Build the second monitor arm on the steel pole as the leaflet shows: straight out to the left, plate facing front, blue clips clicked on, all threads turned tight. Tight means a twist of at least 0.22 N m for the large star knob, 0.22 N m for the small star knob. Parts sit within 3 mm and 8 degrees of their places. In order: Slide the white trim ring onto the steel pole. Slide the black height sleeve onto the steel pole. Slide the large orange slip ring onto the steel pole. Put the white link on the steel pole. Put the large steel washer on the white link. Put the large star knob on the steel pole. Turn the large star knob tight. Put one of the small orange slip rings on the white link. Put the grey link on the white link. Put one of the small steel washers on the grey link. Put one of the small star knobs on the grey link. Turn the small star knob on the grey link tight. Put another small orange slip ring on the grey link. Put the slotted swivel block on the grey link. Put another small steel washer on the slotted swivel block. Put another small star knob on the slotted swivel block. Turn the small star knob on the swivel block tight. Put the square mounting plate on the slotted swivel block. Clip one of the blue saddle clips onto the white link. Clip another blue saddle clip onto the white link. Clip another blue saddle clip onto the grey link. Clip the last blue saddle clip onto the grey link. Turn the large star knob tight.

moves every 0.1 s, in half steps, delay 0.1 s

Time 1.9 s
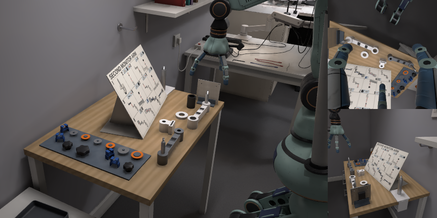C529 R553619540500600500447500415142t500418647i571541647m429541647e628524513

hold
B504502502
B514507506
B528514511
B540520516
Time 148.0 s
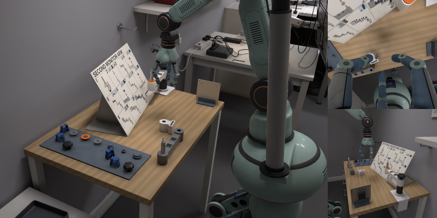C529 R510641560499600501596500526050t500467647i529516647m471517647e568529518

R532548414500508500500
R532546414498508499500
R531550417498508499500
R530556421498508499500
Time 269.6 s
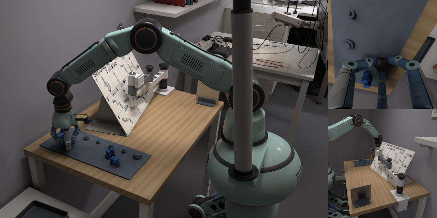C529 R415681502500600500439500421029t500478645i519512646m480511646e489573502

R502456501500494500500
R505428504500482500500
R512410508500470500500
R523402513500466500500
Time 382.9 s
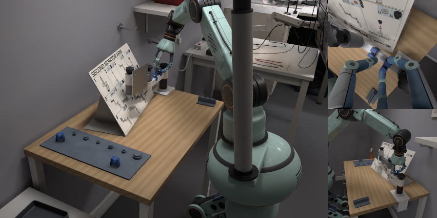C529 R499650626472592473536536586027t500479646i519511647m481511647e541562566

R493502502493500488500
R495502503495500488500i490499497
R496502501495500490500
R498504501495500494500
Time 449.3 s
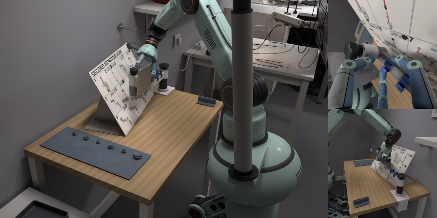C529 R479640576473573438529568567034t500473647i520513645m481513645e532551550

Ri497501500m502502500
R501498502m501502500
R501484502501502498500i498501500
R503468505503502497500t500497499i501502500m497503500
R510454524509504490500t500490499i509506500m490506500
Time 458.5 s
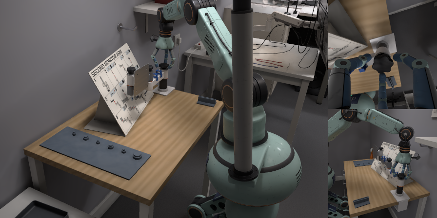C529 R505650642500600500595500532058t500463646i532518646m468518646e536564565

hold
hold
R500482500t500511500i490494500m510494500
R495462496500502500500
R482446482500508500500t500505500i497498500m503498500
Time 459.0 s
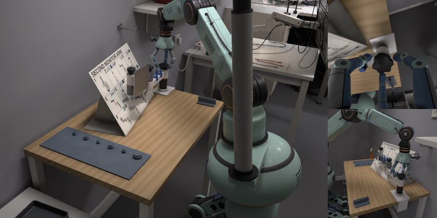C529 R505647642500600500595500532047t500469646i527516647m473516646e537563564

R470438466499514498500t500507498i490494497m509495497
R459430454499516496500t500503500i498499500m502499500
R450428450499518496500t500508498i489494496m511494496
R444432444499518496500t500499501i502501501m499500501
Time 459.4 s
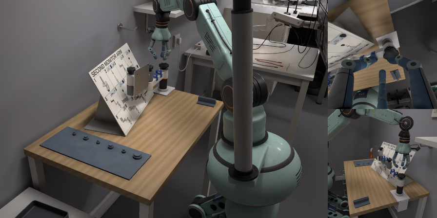C529 R500635636502600500597498523032t500476645i520511645m479512645e535558559

R440438442499518496500t500505498i492495497m507496497
R434446441497518495500t500497501i505503502m496502502
R429452439497518495500t500497501m496502502
R429452443499518496500t500496502
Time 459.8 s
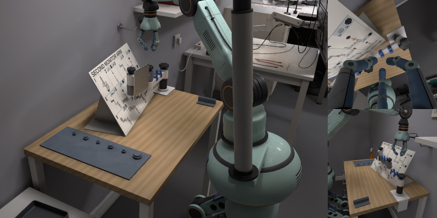C529 R487621623505600499599495510023t500479645i516509644m483510644e530554551

R429448443499518496500
R430452441499518496500
R428460441500518494500
R423476437500518494500
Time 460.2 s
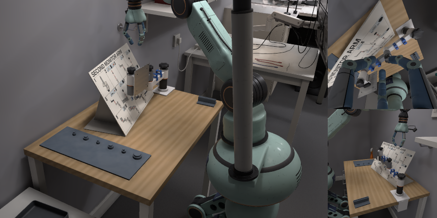C529 R471610610508600498600492496034t500475647i522513646m479512646e523555547

R421494435499518496500
R425512438499516496500
R435522445501514496500
R450526458501512498500
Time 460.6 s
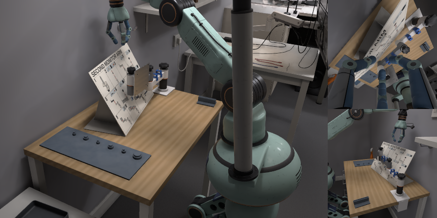C529 R455608596512599498598488483034t500475647i522513646m479512646e513562544

R467524471500510500500
R482520484498506499500
R492516493
R496510499500500500500
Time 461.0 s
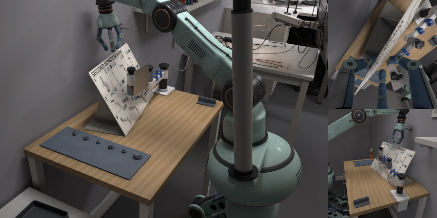C529 R447613589513599497596486475034t500475647i522513646m479512646e508567542

R500504500
hold
hold
hold
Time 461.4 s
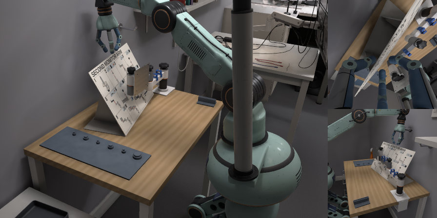C529 R446614589513599497596486475034t500475647i522513646m479512646e507566541

R500510500
R502520499
R504524499
R504524499
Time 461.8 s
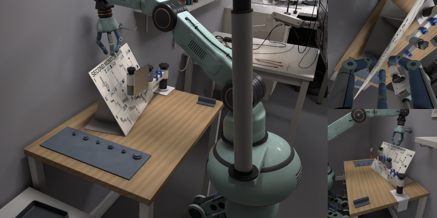C529 R447617589514599497596486476034t500475647i522513646m479512646e508565541

R504524499
R504524501
R502518501
R502514501
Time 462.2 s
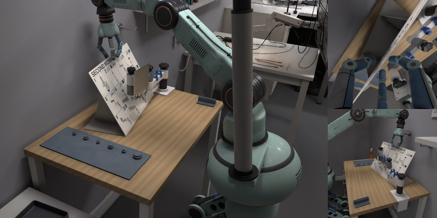C529 R448623589514599497596486476034t500475647i522513646m479512646e509563540

hold
R500502500
hold
R500500500500502500500t500505500i496498500m504498500
hold
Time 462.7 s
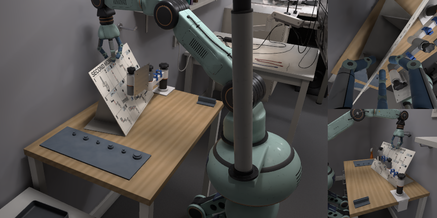C529 R448624589513599497596486476034t500475647i522513646m479512646e509563540

R500500500500500500500t500505500i496498500m504498500
Rt500505500i496498500m504498500
Rt500505500i496498500m504498500
Rt500505500i496498500m504498500
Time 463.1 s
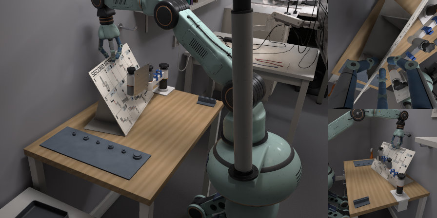C529 R448624589513599497596486475023t500481647i518510646m483510646e509563540

Rt500505500i496498500m504498500
Rt500505500i496497500m504498500
Rt500505500i496497500m504497500
Rt500505500i496497500m504497500
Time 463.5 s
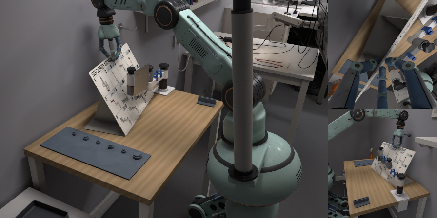C529 R448624589513599497596486475012t500487647i513508647m487508647e509563540

Rt500500499i496497500m505497500
Ri495497500m505497500
Rt500500499i495496499m506496499
Ri494496499m505496499
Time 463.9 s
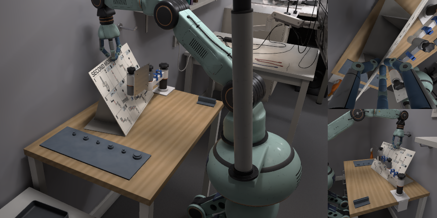C529 R448624589513599497596486475007t500487647i509506647m491506648e509563540

Rt500504498i495496496m505496496
Rt500510495i490493492m511492492
Rt500514493i485490488m516489488
Ri485490489
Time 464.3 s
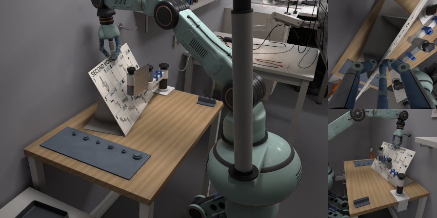C529 R448624589514599497596486475002t500487647i506504646m495504646e509563540

Rt500514493
Rm515490489
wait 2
R506498500
R515498498
R521498498
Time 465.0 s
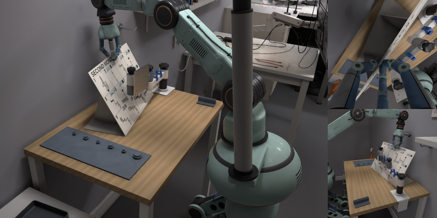C529 R448624589514599497596486475002t500487647i506504646m495504646e510563540

R521502498500502500500
R519506499
R513508498
R507506498
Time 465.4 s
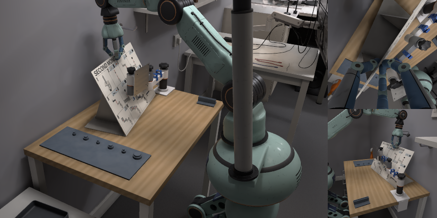C529 R452623589514599497596486474001t500487647i506504645m495504646e513558539

hold
hold
R502508501
R502510499
R507510498500498500500
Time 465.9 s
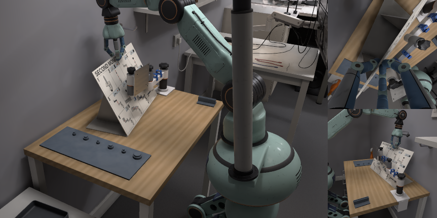C529 R453623589513599497596486474001t500487647i506504645m495504646e513557538

R507506498500496500500
hold
R502506499
hold
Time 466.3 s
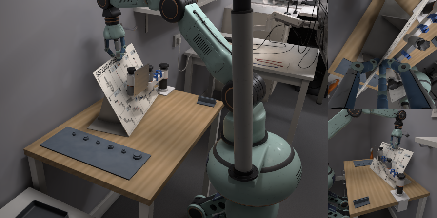C529 R454624588514599497596486476001t500487647i506504645m495503646e514556538

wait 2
R505508497500498500500
R506508495500496500500
hold
R502506499
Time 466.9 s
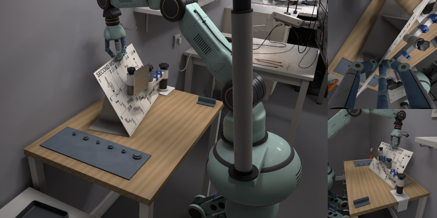C529 R454624588514599498596486477001t500487647i506504645m495503646e515556537

hold
hold
hold
hold
R502506499
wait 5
R502506499
R504506499
hold
hold
hold
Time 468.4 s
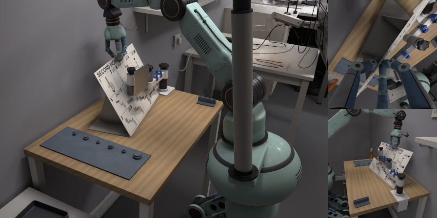C529 R455624588514599498596486477001t500487647i505504645m495503646e515555537

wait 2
R501506498t500521488i478487483m523487482
R501504498t500525484i474485478m526484477
Rt500517489i483490486m518489485
Rt500501496i501500497m499500496
Rt500489500i515508502m485508501
Rt500487501i516509503m484509502
Rt500487502
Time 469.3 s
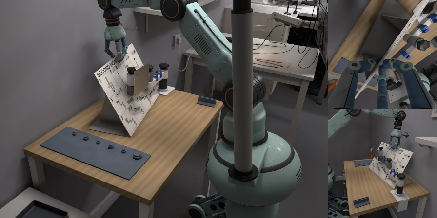C529 R455625588514599497596486477015t500481646i512507645m488507645e515555537

Rt500495500
Rt500500499
R499498502t500502500
R498484501
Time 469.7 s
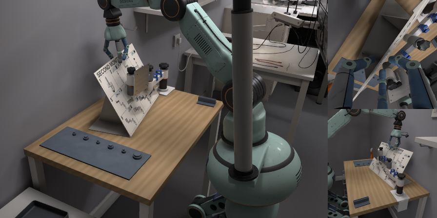C529 R455625588514599497596486477034t500474646i521513647m479512647e515555537

R496468501
R494462500
R496466501
R496474501
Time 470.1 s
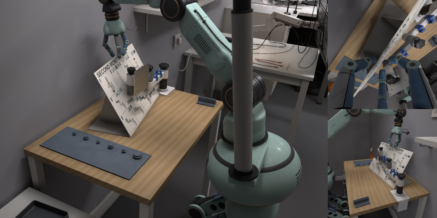C529 R454618588513599497596486477034t500475647i521513647m479512647e515555537

R498482501
hold
R500498500
hold
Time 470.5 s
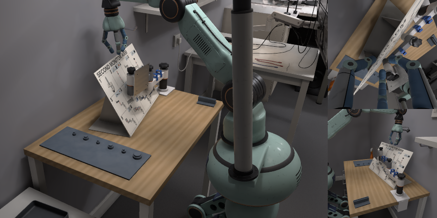C529 R453615588514599497596486477034t500475647i521513647m479512647e514556538

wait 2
R513494519501500502500t500489500i510506500m490506500
R529488542500500506500t500477500i520512500m480512500
R544484563502500509500t500475500i523513500m477513500
R552480576503500509500i516509499
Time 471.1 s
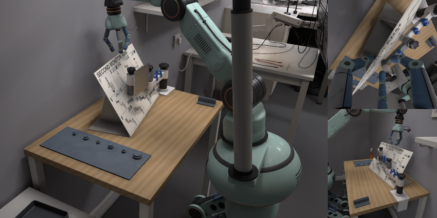C529 R457613594511599498597489477064t500459647i534520647m466520647e518555541

R554478579503498511500
R550476576503498511500
R540480562502500507500t500499500
R529486544501500504500
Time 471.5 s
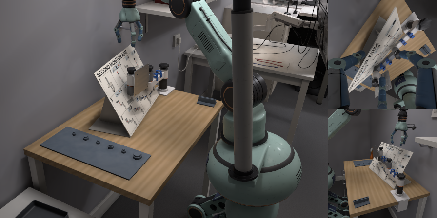C529 R467609609503600499597497478089t500448647i545526647m455526647e523554545

R520492531501500504500
R515494521
hold
R501500502
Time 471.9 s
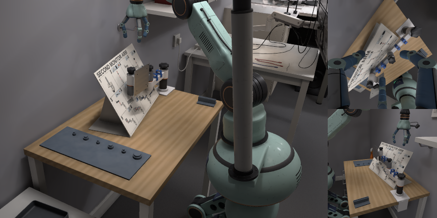C529 R472606616500600500597500478089t500448647i546527646m454526647e525556550

hold
hold
hold
hold
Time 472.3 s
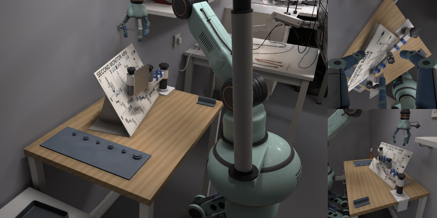C529 R472606617500600500597500478089t500448647i546527646m454526647e525556550

hold
hold
hold
hold
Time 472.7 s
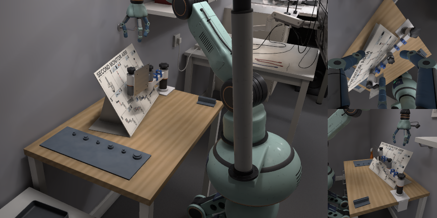C529 R472606617500600500597500478089t500448647i546527646m454526647e525556550

done
